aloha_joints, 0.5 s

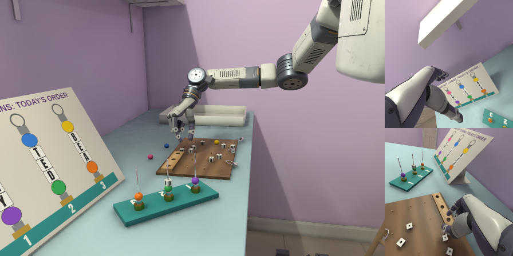R joints 21 49 -18 74 91 -73 -44, 509 -364 75, -23 25 -94, 73 69 1, 12, tips 15 28 124, 15 67 126, 6 43 74, -10 40 66, -22 39 59. L joints 102 10 -71 77 62 -97 61, 625 -19 495, 0 0 -100, -100 0 0, 96, tips 15 12 123, 21 -106 124, 4 -106 125, -13 -107 122, -28 -104 102. Torso joints 790. Camera 281 565 364, 21 -94 -26, -98 -21 -2
[1.772, 0.174, -1.239, 1.335, 1.084, -1.689, 1.058, 1.00, 0.015, 0.012, 0.123, 0.021, -0.106, 0.124, 0.004, -0.106, 0.125, -0.013, -0.107, 0.122, -0.028, -0.104, 0.102, 0.359, 0.850, -0.312, 1.295, 1.591, -1.278, -0.775, 0.13, 0.015, 0.028, 0.124, 0.015, 0.067, 0.126, 0.006, 0.043, 0.074, -0.010, 0.040, 0.066, -0.022, 0.039, 0.059, 0.790]

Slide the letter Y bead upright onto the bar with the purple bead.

[1.772, 0.175, -1.239, 1.337, 1.085, -1.690, 1.058, 1.00, 0.015, 0.012, 0.123, 0.021, -0.106, 0.124, 0.004, -0.106, 0.125, -0.013, -0.107, 0.122, -0.028, -0.104, 0.102, 0.428, 0.848, -0.294, 1.009, 1.632, -1.370, -1.037, 0.13, 0.015, 0.028, 0.125, 0.015, 0.066, 0.126, 0.006, 0.043, 0.074, -0.010, 0.040, 0.065, -0.022, 0.039, 0.060, 0.790]
